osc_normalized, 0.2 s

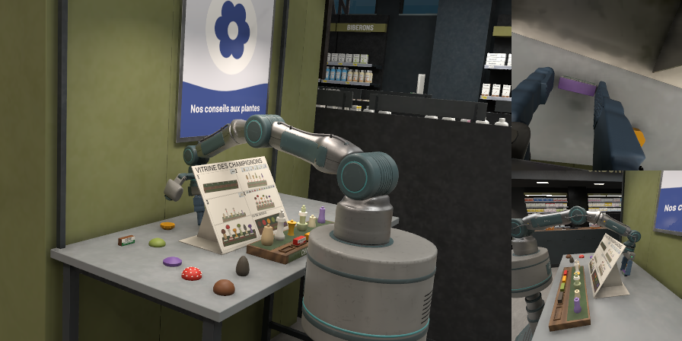R 693 -236 25, -22 7 -97, 13 99 4, 66. Base. Camera -337 1403 569, 44 -88 -17, -89 -46 7

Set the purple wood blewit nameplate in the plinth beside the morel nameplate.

[-0.003, 0.001, -0.001, 0.000, 0.000, 0.000, 0.01, 0.000, 0.000, 0.000]
